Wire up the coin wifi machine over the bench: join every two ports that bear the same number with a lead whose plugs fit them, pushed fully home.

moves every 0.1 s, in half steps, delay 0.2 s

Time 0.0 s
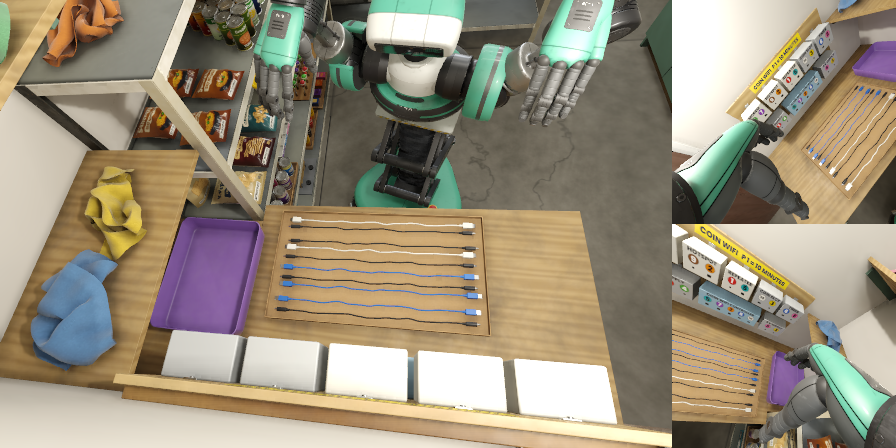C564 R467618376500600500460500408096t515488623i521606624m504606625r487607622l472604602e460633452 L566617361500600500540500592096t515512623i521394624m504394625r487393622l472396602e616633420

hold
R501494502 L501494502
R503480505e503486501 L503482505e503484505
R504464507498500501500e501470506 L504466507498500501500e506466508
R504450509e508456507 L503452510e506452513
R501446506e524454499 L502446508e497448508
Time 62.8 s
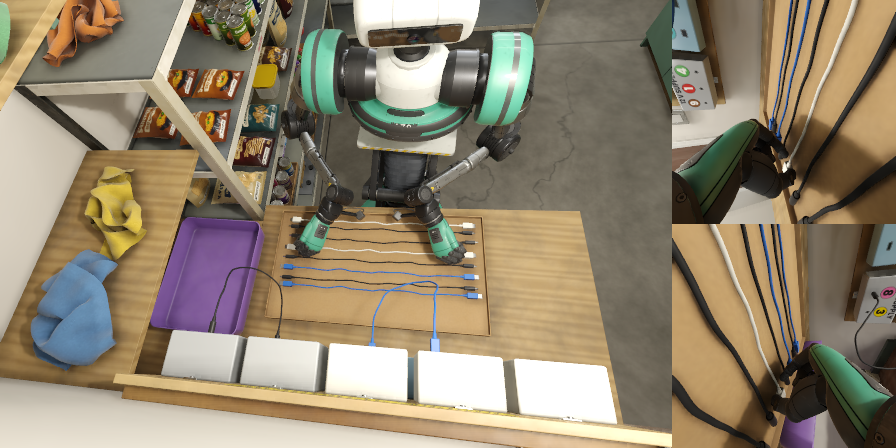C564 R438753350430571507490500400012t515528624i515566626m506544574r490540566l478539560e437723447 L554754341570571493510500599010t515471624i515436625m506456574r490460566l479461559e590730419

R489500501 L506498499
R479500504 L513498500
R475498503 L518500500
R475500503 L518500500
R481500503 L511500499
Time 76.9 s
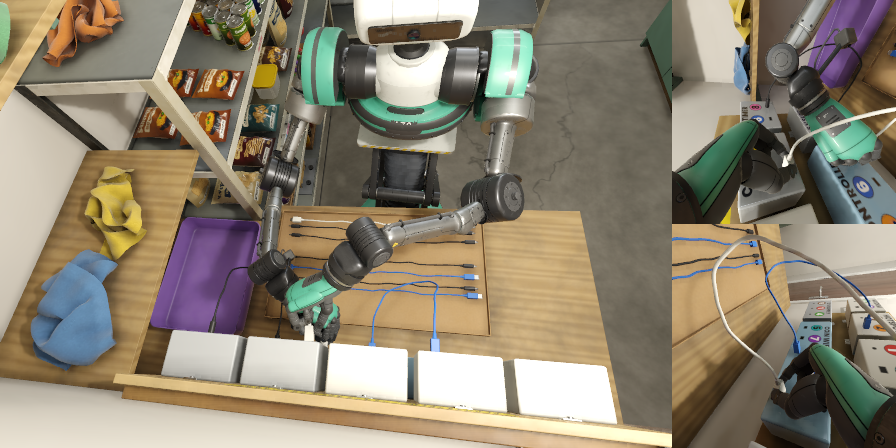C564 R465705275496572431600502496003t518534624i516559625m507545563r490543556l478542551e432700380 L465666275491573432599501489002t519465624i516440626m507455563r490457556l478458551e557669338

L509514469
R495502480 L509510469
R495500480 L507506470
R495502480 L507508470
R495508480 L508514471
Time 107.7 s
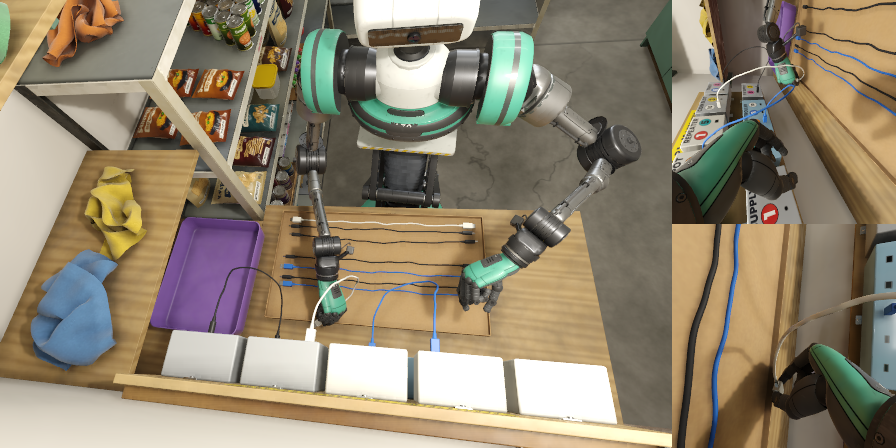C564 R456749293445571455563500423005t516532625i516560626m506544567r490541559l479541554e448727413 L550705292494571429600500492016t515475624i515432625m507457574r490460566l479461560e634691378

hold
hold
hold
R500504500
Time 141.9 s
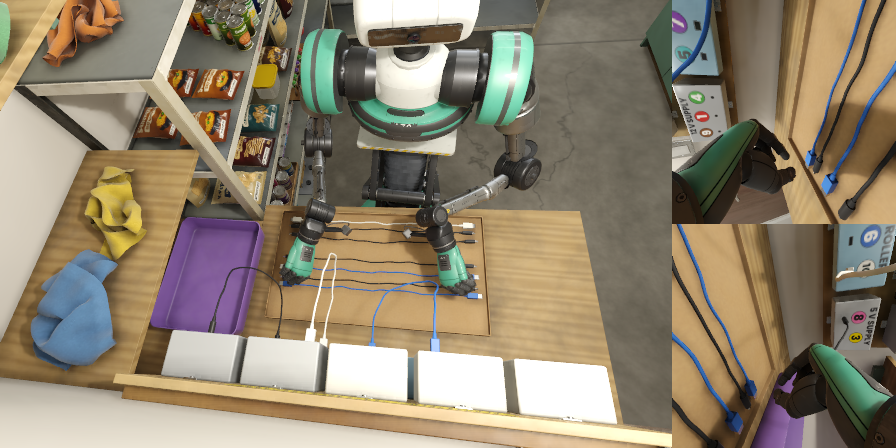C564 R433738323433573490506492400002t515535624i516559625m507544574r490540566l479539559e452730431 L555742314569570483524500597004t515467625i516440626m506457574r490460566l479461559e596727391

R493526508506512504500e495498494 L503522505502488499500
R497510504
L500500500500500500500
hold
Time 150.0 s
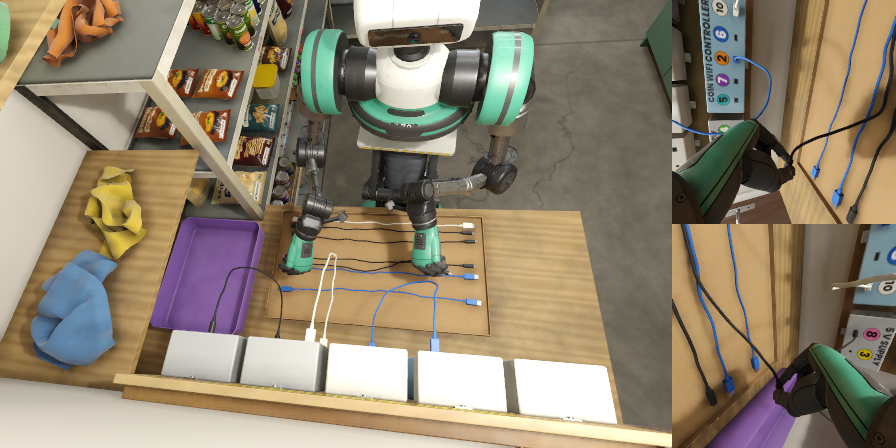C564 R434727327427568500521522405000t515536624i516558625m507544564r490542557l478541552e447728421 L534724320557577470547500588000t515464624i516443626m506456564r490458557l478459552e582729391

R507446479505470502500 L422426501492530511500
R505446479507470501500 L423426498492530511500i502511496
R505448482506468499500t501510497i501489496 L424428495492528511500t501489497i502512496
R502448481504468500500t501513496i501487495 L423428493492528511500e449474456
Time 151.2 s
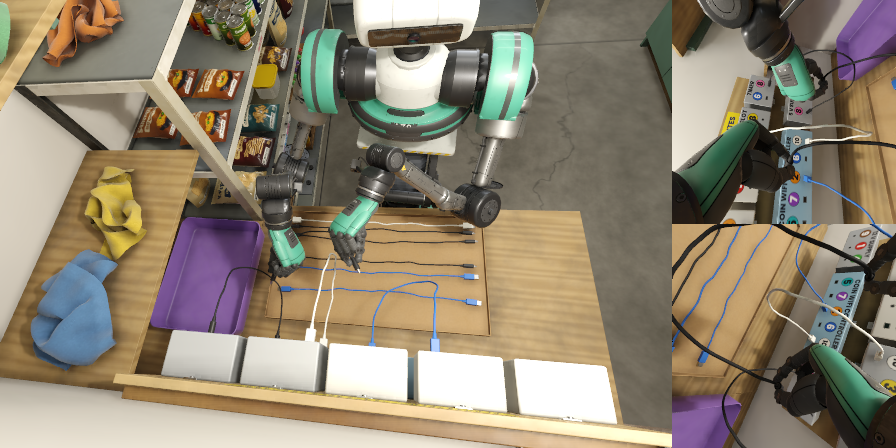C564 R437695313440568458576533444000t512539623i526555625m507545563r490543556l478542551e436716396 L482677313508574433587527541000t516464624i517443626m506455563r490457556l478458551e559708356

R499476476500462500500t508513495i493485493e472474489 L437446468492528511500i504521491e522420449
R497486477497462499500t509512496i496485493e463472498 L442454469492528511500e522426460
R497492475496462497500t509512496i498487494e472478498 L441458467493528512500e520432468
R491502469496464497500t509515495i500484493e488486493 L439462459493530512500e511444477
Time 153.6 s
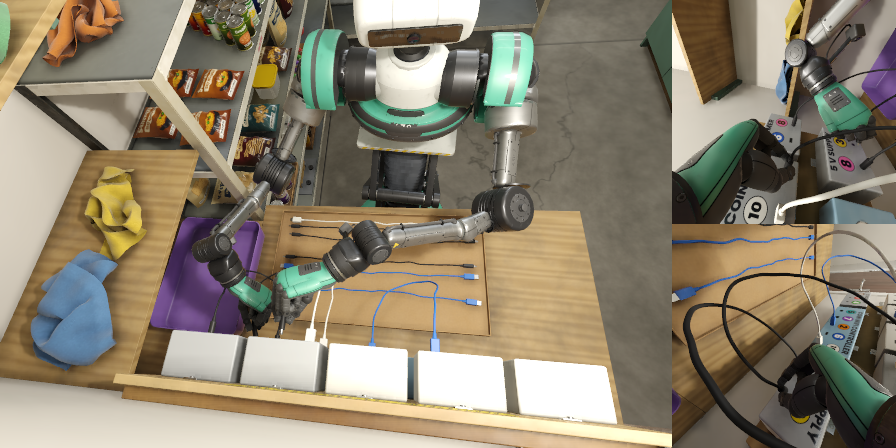C564 R423705284473567430595531493000t506537623i516556625m507545562r490543556l478542551e427703387 L452667282461562432588546491001t515465624i516443626m506455562r490457556l478458551e565680338

hold
Rt505507499i501493498
R501498502t506506499i501495498m499499501
Rt506504500i500496499m499499502r500499501l501500501
R499500503i500497499m500499503r500499502l501499502
Rt504504499m500499503r500499503l501499503
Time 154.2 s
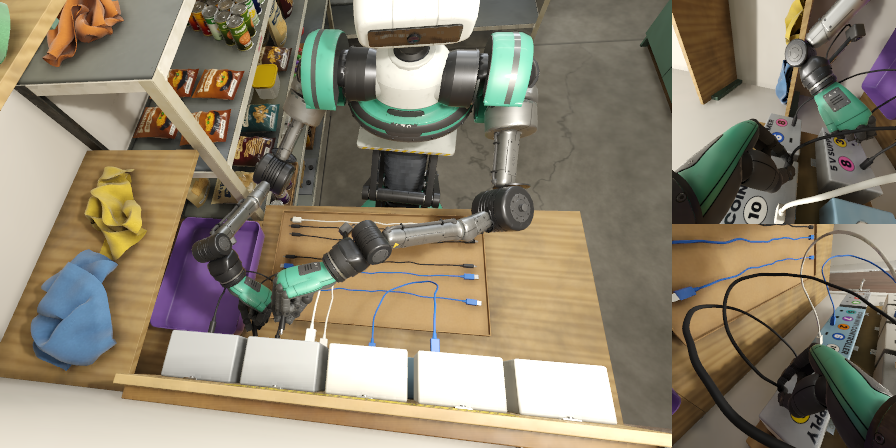C564 R423705284473567430595531493000t508536624i516557625m507545562r490543556l478542551e427703387 L452667282461562432588546491001t515465624i516443626m506455562r490457556l478458551e565680338

Rm500500503r500499503
hold
Rm500500502l500500501
hold
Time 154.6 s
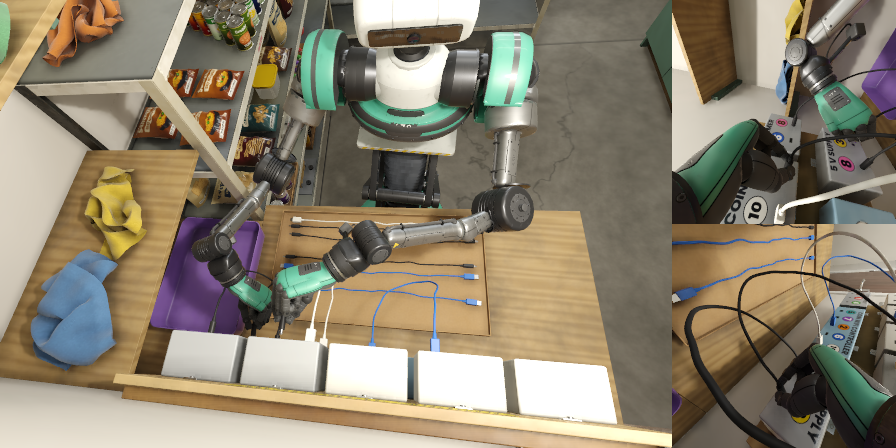C564 R423705284473567430595531493001t511535624i516558625m506544566r490542559l479540553e427703387 L452667282461562432588546491001t515465624i516443626m506455562r490457556l478458551e565680338

hold
hold
R500498496501508493500 L500500496504502500500
R501498493500514487500 L500500491508504498500
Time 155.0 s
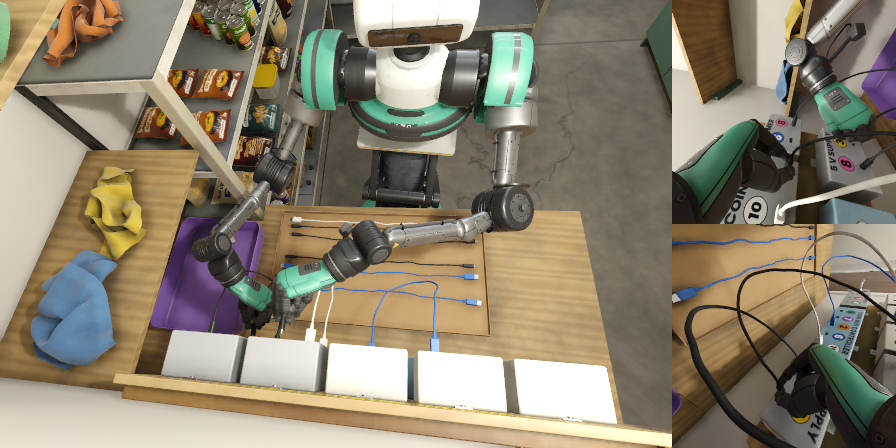C564 R423705284473567430595531493001t512535624i516558625m506544568r490541560l478540554e427703387 L452667282461562432588546491001t515465624i516443626m506455562r490457556l478458551e565680338

R500500491500512487500 L501498488506504499500
R501500493500508491500 L500498491504502500500
R500498496 L500498496503502501500
R499498498499502498500
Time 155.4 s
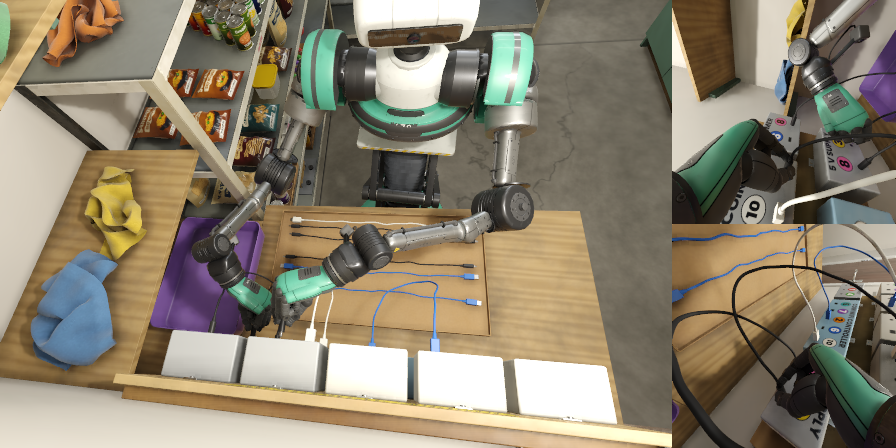C564 R423705283474569432596524487001t512535624i516558625m506544568r490541560l478540554e428703386 L452667280460564435588546490001t515465624i516443626m506455562r490457556l478458551e564678338

hold
hold
hold
hold
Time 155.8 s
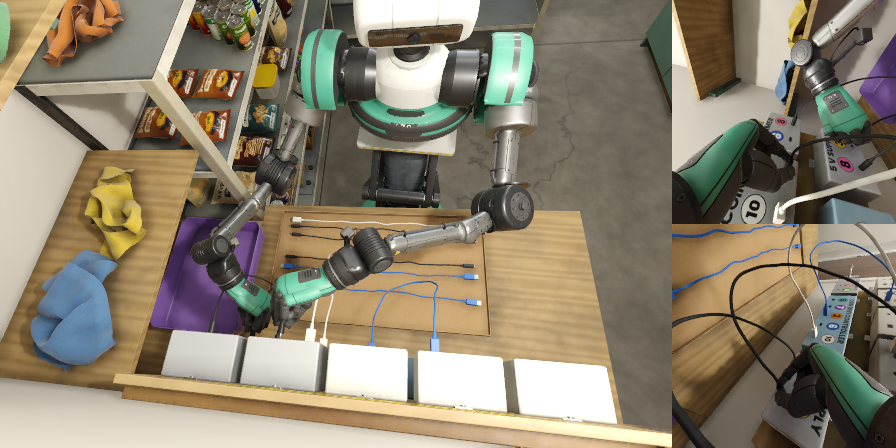C564 R423705282474569433596522485001t512535624i516558625m506544568r490541560l478540554e429703386 L452667280459565436588546490001t515465624i516443626m506455562r490457556l478458551e564677338

R500498500503498501500t501506499i501495499 L501500497502504499500t501491497i501509496
R499498498506496499500i501494498 L502500495504508500500t501492498i501509497m500500501
R500498496t501507498m500500499 L501498493504506500500i501508497l500501501
R499500494l500500499 L501498493t501492498i501507498m500500502r500500501
R501500493r499500499 L501498493t501493498
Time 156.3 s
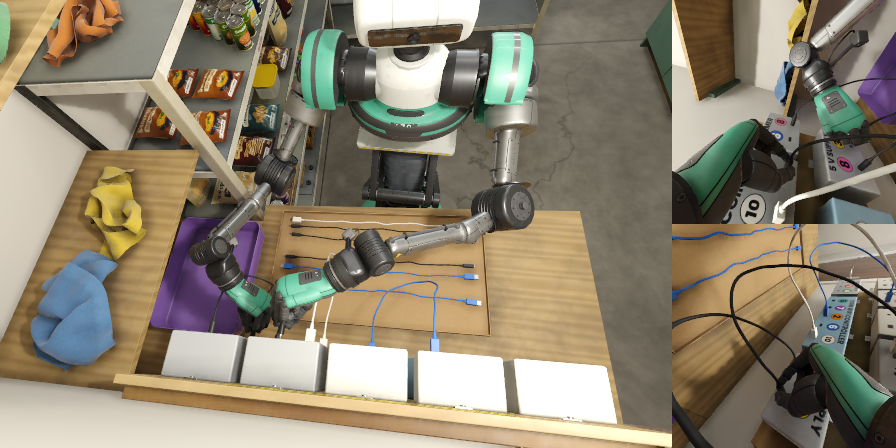C564 R423705282475570434597522487001t512535624i516558626m506544568r490541560l478540554e429702385 L452667279457566438588546488001t515465624i516443626m507455562r490457556l478458551e564677338

R501500493 L500500491l501500501
R500500491 L501500488m500501501r500501501
R499500489 L503502487
Rt501508498i501494498m500500499r500501499 L501502488t500491497i501509497
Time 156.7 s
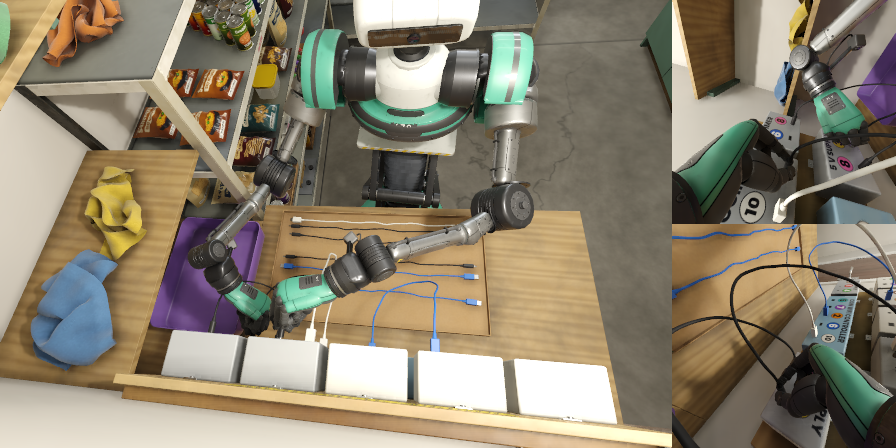C564 R423705281475571434597522487000t512535624i516557625m506544567r490541559l478540553e429701383 L452667278457567439588546488001t516465625i516443626m507455564r490457557l478459552e564676338

Rt500509497i501492498m500501498l501501499 Lt500490497i502510497m500500499r499499499
Rt499511496i501491497m500500497r500501498 Lt500489497i502512496m500499499l500500499
Rt499512496i501490497m500501497r500501498l500501498 Lt499488496i502513495m500499498
R499502494t499513496i502489496 Lt499487496i502514495r500500499
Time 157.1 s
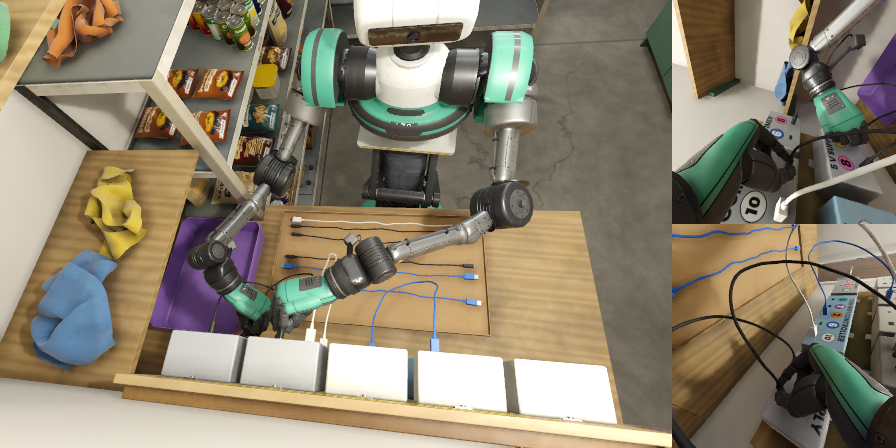C564 R423704280475571434597522487000t512535624i516557625m506544566r490542558l478541553e429700383 L452667277457567439588546488000t517465624i516443626m507456565r490458558l479459552e563676338

Rt499514496i502488496
Rt499515495i502487495 Lt500485495i503514495
Rt499521492i503481492 L502504490t501479492i504520491
Rt499522491 L501504488i503521491
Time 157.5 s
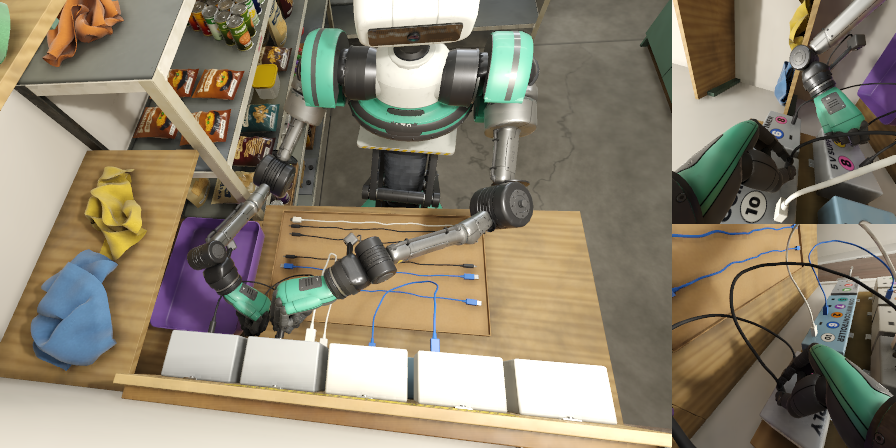C564 R423704280475571434597522487000t511536624i517557625m507545563r490543557l478542551e429700383 L452667277457567439588546488001t517465624i516443626m507455563r490457556l478459551e563676338

Rt499522491 Lt500479492
Rt511515495i496486493r500500499 Li503521491
Rt513500502i495498499m500500499r500501499
Rt512492505i496503501
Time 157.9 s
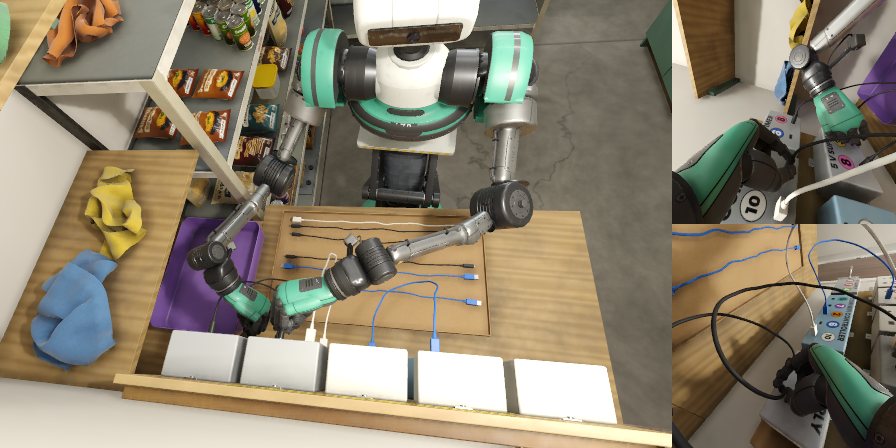C564 R423705280475571434597522487000t502549618i523547622m507545563r490543557l478542551e429700383 L453667276457567439588546488000t518464624i522444626m507455563r490457556l478459551e563676338

Rt514494505
Ri499501501
Rt508501501i500499500
R498502496t507491504i498510504m500499506r500498505l501498504
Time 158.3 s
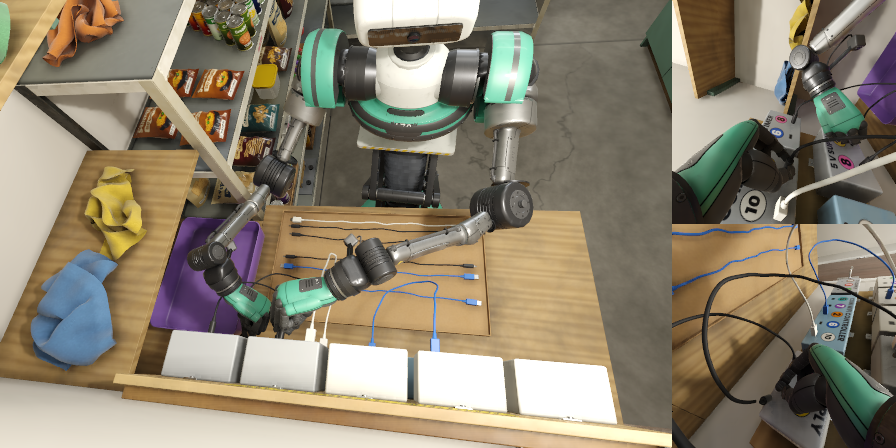C564 R423705280475571434597522487000t508547620i518546622m506545562r490543556l478542551e429700382 L452667277457567439588546488000t516464624i516444625m507455563r490457556l478459551e563676338

Rt507496504i499505503m500498512r500497510l501497509
Rl501498508
Rt508499501i500501500
Rt508505498i500495498m500500498r500500498l501501498
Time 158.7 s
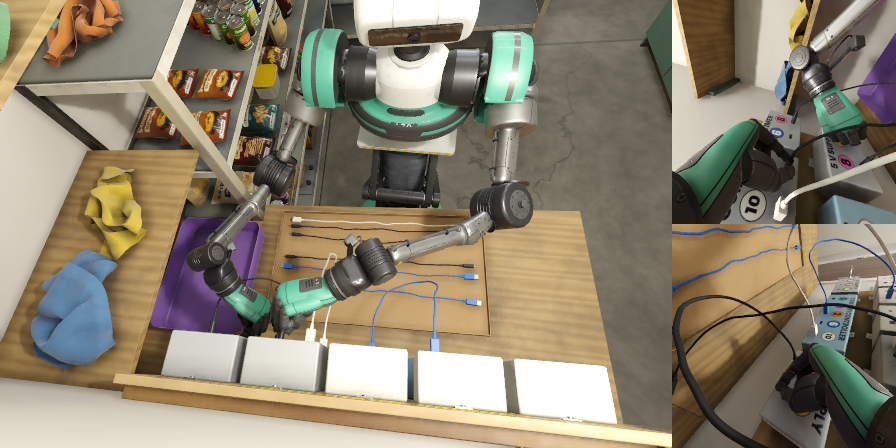C564 R423705279475571434597522487000t508546621i518547623m507544568r490541560l478540555e429700382 L452667277457567439588546488000t516464624i516444625m507455563r490457556l478459551e563676338

Rt507498501i500502501
hold
Rt506498501m500500497r500500497l500500498
Rt506498501r500501498
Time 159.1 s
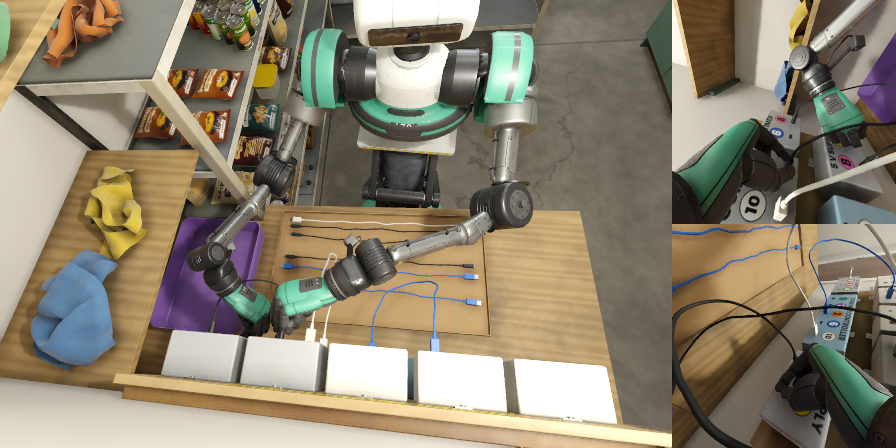C564 R423705279475571434597522487000t508547621i518546623m507543571r490541563l479540557e429700382 L452667277457567439588546488000t516464624i516444625m507455563r490457556l478459551e563676338

Ri501503501m500501498l500501498
hold
Rt505497501i501504502
Lt503470486i506529485
Lt503467484i506531483
hold
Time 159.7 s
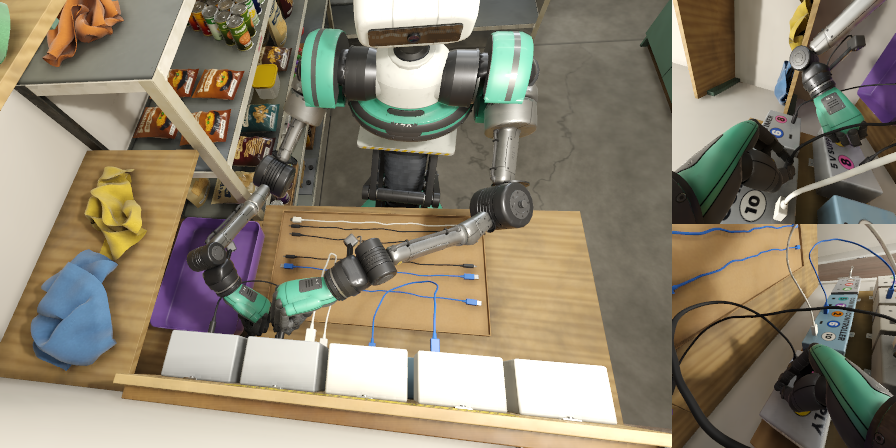C564 R423705279475571434597522487000t509546621i519547624m507544568r490541560l479541555e429700382 L452667277457567439588546488000t516464624i516444625m507455563r490457556l478459551e563676338

L499500498500500500500
Rt504497500 Li506532482
Ri501504501
Rt503497501
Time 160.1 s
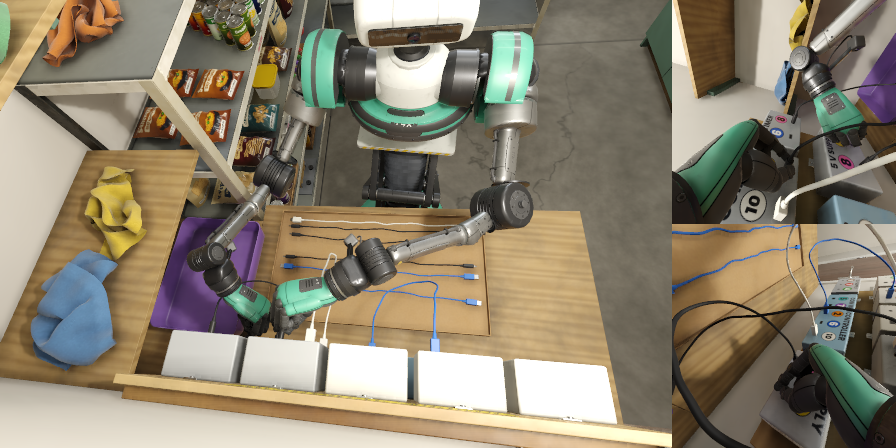C564 R423705279475571434597522487000t509546621i520546624m507544568r490541560l479541555e429700382 L452667277457567439588546488000t516464624i517444626m507455563r490457556l478459551e563676338

Rt503497501i501505502
L500502496
L500502491
Rt502505498i501494497l500499501 L499502485
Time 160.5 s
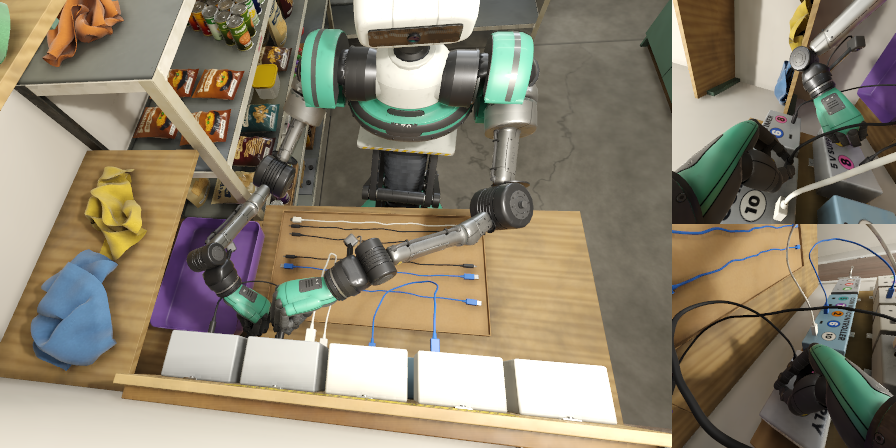C564 R423705279475571434597522487000t510544621i521550625m507544568r490541560l479541555e429700382 L452667277457567439588546488000t516464624i516444625m507455563r490457556l478459551e563676338

Rt503513495i502487494m500500499r500500499l500500499 L501502479
Rt503516493i501483491m500500497r500501498l500501498 L502504477
Rt502508497i499494497r500501497l501501498 L504508471
Rt501502500i499500500m500500497l500501498 L505508469
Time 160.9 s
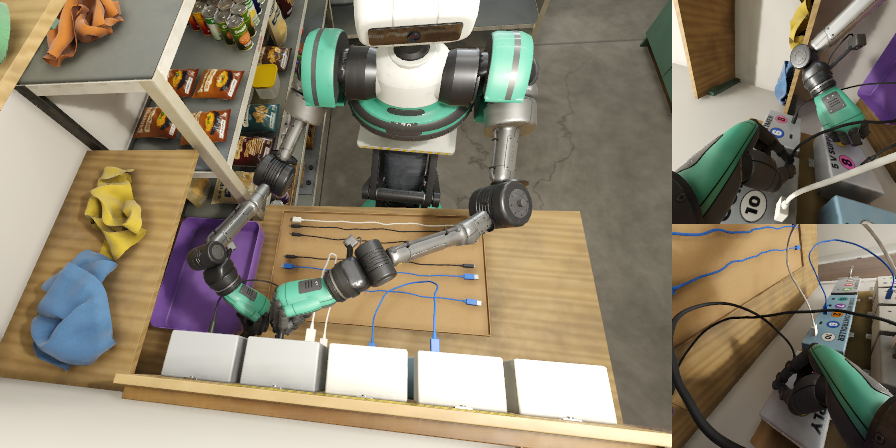C564 R423704280475571434597522487000t512549619i524543622m507544568r490541560l478540554e429700383 L452666276456567440588546487000t517463624i517444625m507455563r490457556l478459551e562675338

Rt502485505i501512505m500499509r500498507l500498507
Rt501487505r500498508l500498507 L505508478
Rt501489504 L503508487
Rt502494502 L504506494
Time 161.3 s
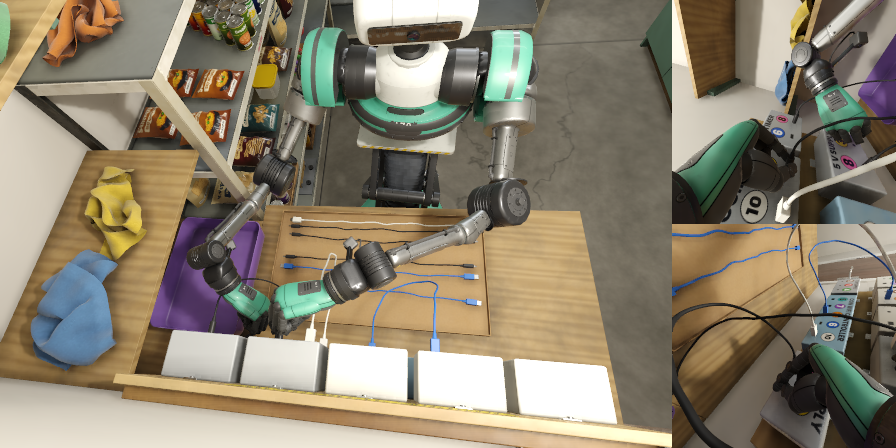C564 R422704280475571434597522487000t510547620i522547624m507543570r490541562l478540556e429700383 L452666275456567440588546487000t520463624i517443626m507455563r490457556l478459551e562675338

Rt501498501i499500500 L504506494
Rt501499501i498499500
Rt501500501
Rt501501501i498498500 Lt501469485
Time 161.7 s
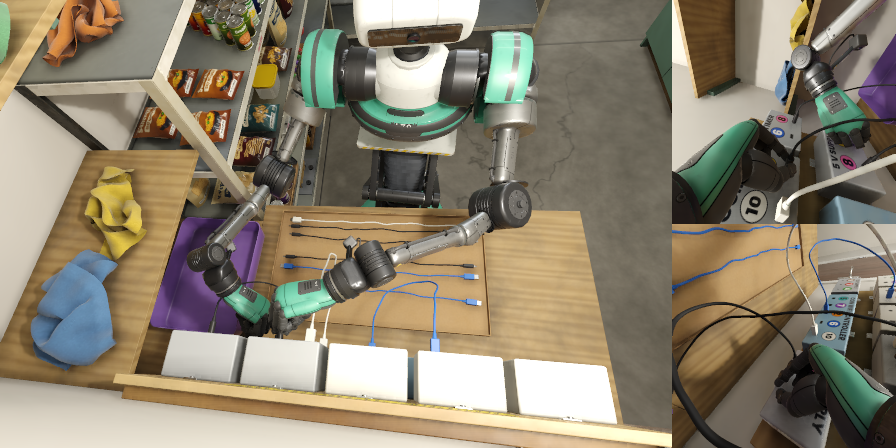C564 R423705279475571434597522487000t512538623i520553626m507543575r490540566l478539560e429700382 L452666276456567440588546487000t519463624i516443626m507455563r490457556l478459551e562675338

Rt502502500
Rt501503500
Rt501504500 L504506489
Rt501504498i500494498m500500499 L506506486
Rt502512495i502485494m500500497r500500497l501500498 L506508481
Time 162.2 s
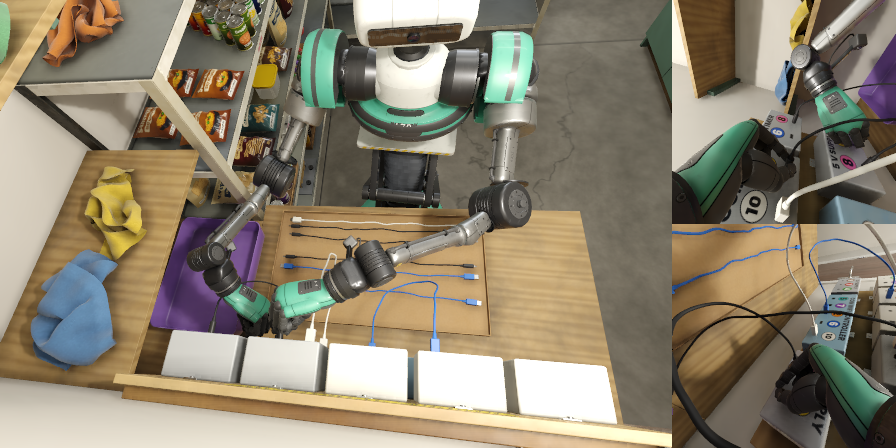C564 R423705279475571434597522487000t513540624i518552626m507543575r490540566l478539560e429700382 L452666276456566439588546487000t519463624i516443626m507455563r490457556l478459551e562675338

Ri502485495 L506508477
Rt501503499i500496499m500500497r500500497l501501497 L508510471
Ri498498499m500500497r500500497l500500497 L508512467
Rt501502499m500500497r500500497 L507512465
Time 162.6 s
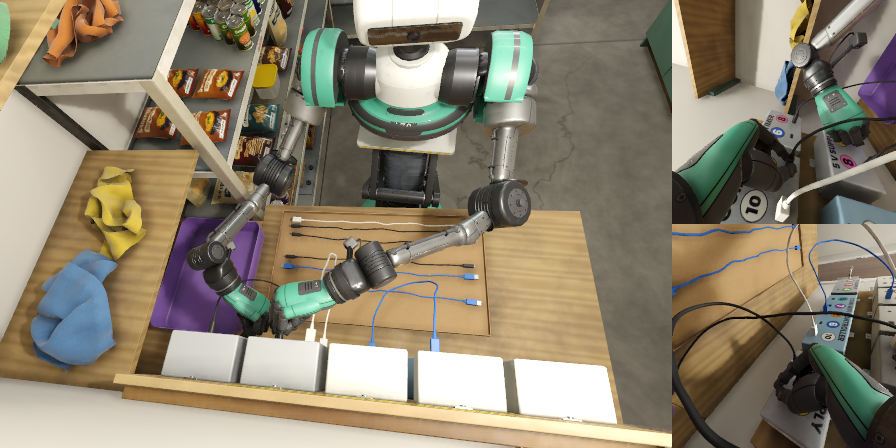C564 R423704280475571434597522487000t513541623i521549625m507543572r490540563l479539558e429700383 L452666275456566440588546487000t520463624i517443626m507455563r490457556l478459551e562675338

Rm500500497r500501498l500500498 L508512467
Rm500501498l500501499 L507510479
L504508496
L502508499
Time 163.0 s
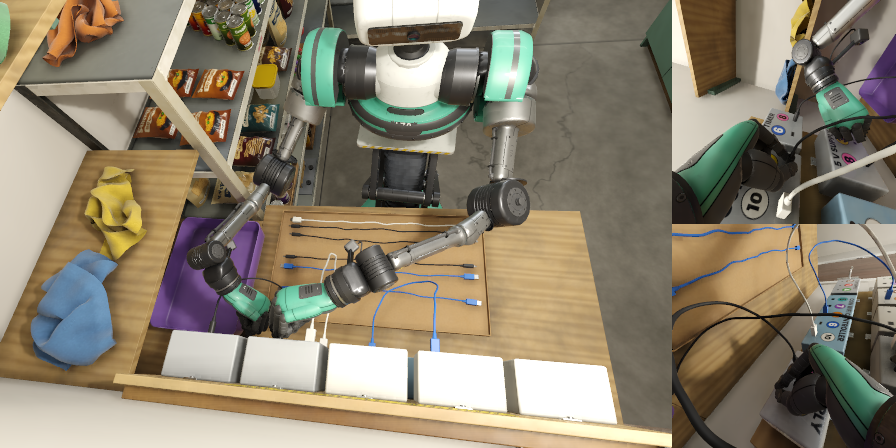C564 R423704280475571434597522487000t513538624i519548625m507543568r490541560l479540555e429700383 L452666274456566440588547487000t522462624i516443626m507455563r490457556l478459551e561674338

L504506498
hold
Rt501505499i501500500
hold
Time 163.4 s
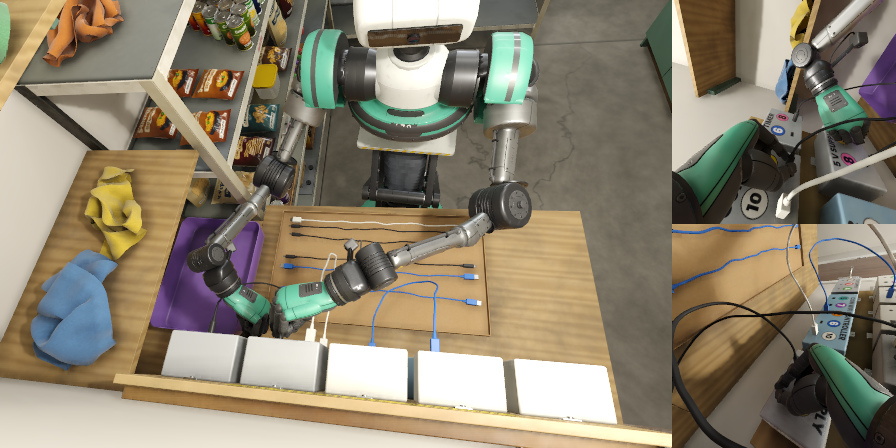C564 R423705279475571434597522487000t513538624i519548625m507544568r490541560l479540555e429700382 L452666274456566439588546487000t520462624i516442626m507455563r490457556l478459551e562675337

hold
Rm500500501
Rt501504498i500501500
Rr500500501l500500501
Lt502470485
Lt501475489i505527487
Rt501501500i500503501m500499501r500500501l501499501 L501504497t500490497i502511497
Rt500495500i499510502m500499504r500500502l500500502 L501502497t500501500i500499500
Rt500490500i499517502m500500505r500498503l500500502 Lt500501500i500499500
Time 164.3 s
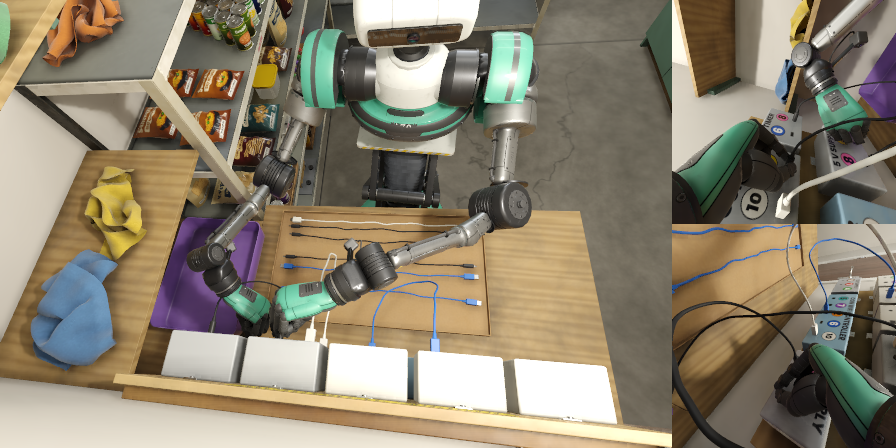C564 R423705279475571434597522487000t513538623i520548625m507544568r490541561l478540556e429700382 L452666274456566439588546487000t520462624i516442626m507455563r490457556l478459551e562675338

R501500502t501491500i499516501m500500505r500499503l500500502 L499502498t500502499i500499499
Ri499510499 L500500500t500502500i500499500
Rt501498501i498504499r500500502 L501498502t499505500i499496499m500500501r500500501l500500501
R501500502l500499501 L503494505t497510500i499491499m500501505r500501502
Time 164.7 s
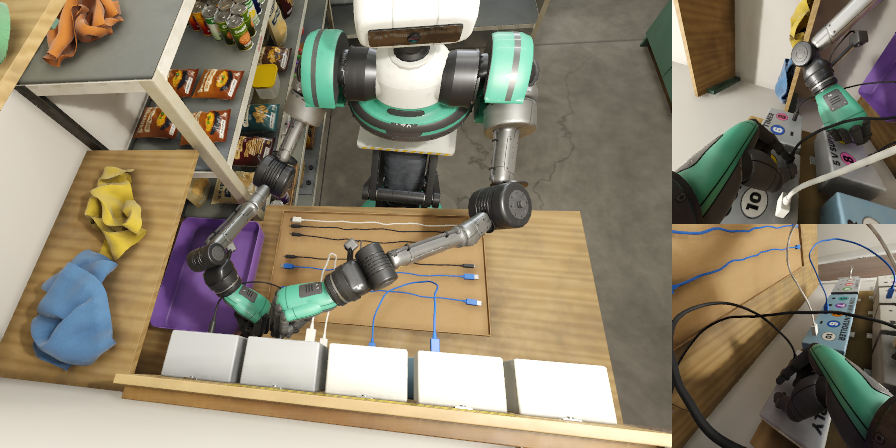C564 R423705279475571434597522487007t513531623i519561627m507544573r490540564l478540558e429700383 L452667274457567439588546488002t520464624i516439626m507455563r490457556l478459551e562675338

R502498504t501501501i498499500r500500501 L504488509t497509500m500501504r500502506l501502505
R509488513 L502480517t497506500i500495500m500501507r500501504l500501503
R519476524 L496472529t498502501m500500504l501503504
R531462540 L491460545i500501501m500500506r500500502l501502503
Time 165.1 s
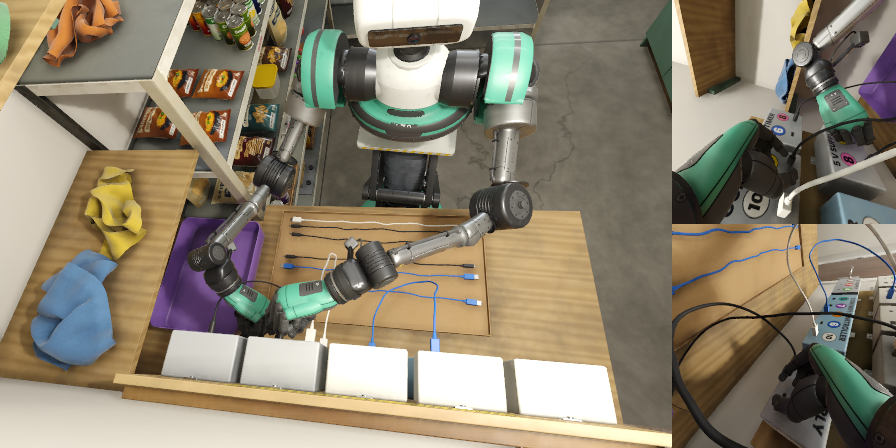C564 R423705280475571434597522487011t514529624i517565626m507543575r490540566l478539559e429701383 L453666275457567439588546488014t518472624i515432625m507456566r490459559l478459553e563675337

R542452553i499500500 L491448558502500499500i500501500m500501503l501501503
R551444562500502500500 L505442564511502495500t499500500m500500503r500500502
R553446567499506498500 L528442564520504490500r500500502
R544468565496514497500 L557450557526508489500r500500502l500499501
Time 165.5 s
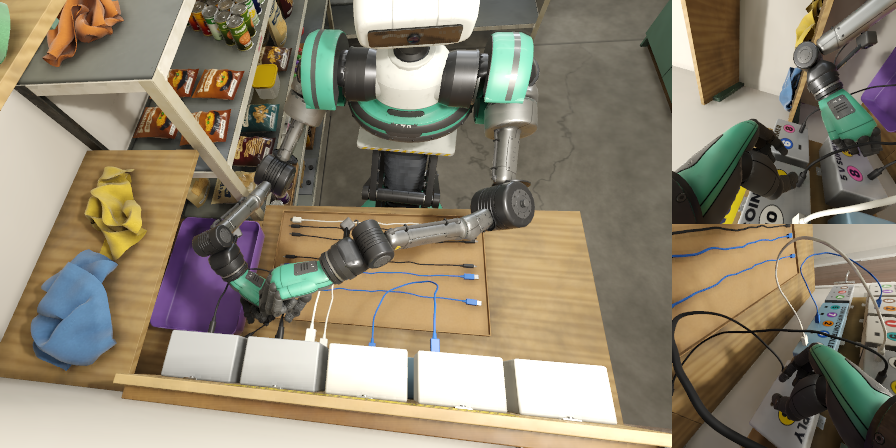C564 R429698287475571434597522487009t515530625i516564626m507543575r490540566l478539559e428703386 L451658283457567440588546488016t516475625i515431626m507457572r490459563l479462558e563673337

R530494561496522496500t500501500e512540539 L581460547528514488500
R518518554496528496500 L596476537525518492500r500501501
R511532548496528496500 L605490531519520497500r500501501e572512498
R505540542494528496500 L610506524512520501500
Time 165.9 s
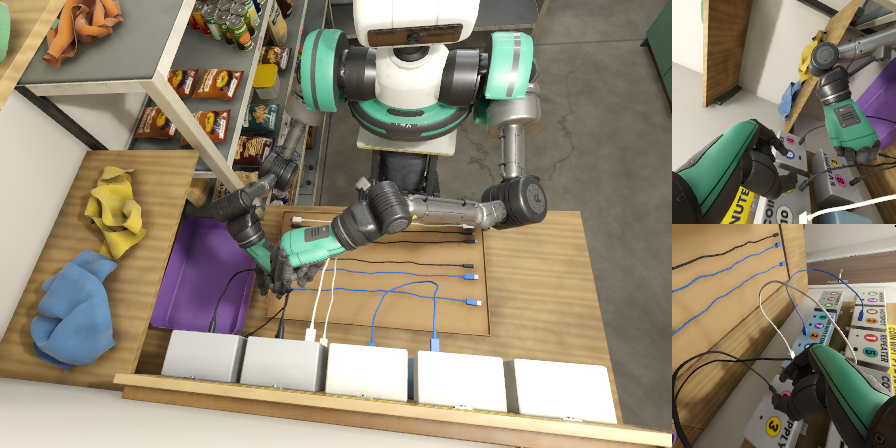C564 R438691301470570435595520478009t515530625i515564626m507543575r490540566l478539559e429710393 L462648296459579454591541491016t515475625i515431625m507456574r490459565l479461559e568667335

R501544538494526496500 L611516521506522504500
R497546535496524497500 L609528517500522504500
R494548532496522497500 L607538514496520506500
R493548530496522497500e528528562 L604546511493518508500
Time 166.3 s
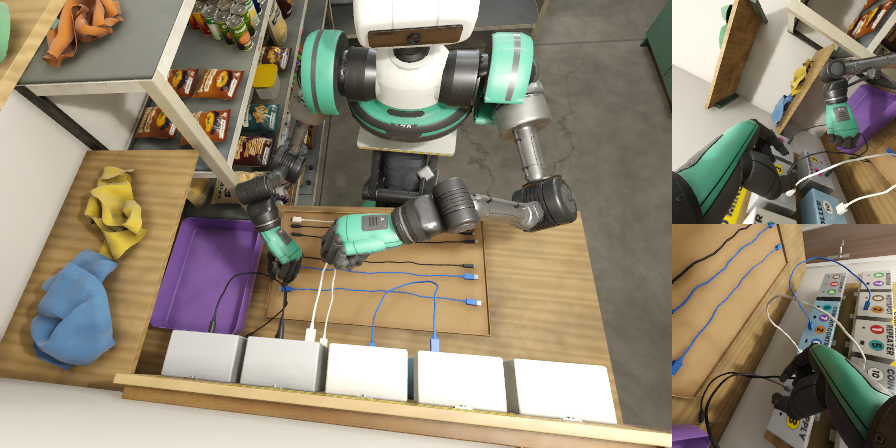C564 R438699311459568439589516458008t515531625i515564626m507543575r490540566l478539559e433719406 L484648303453582467588543481016t515475625i515431625m507456574r490460566l479461559e585673336

R492550529496520497500e533526562 L599554511490516507500
R491552527495520498500e534522564 L595562511487512506500
R488554526495520498500e532520565 L589570509487510504500
R487554522495520498500e534516559 L584576507485508501500
